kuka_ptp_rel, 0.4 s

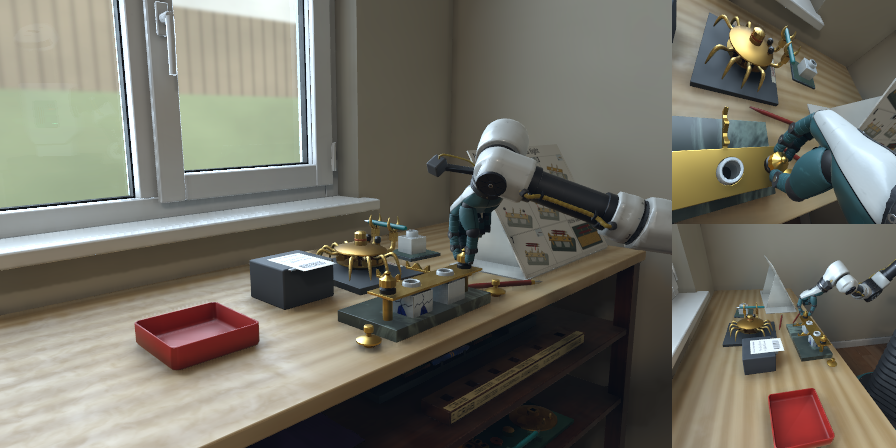R joints 16 28 99 -4 -94 60, 464 -468 88, 0 0 -100, 45 -89 0, 18, tips 15 30 124, 23 63 125, 6 61 124, -10 41 58, -21 41 53. Torso joints 318. Base. Camera 384 495 317, 32 -93 -18, -95 -32 -2

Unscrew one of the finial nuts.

PTP_REL {A1 -12.35, A2 21.22, A3 4.68, A4 35.41, A5 26.31, A6 -28.37}
GRIP(2.5)
SET_ring({ring_x 0.0, ring_y 0.7, ring_z -1.5})
SET_little({little_x -0.4, little_y 0.9, little_z -1.8})
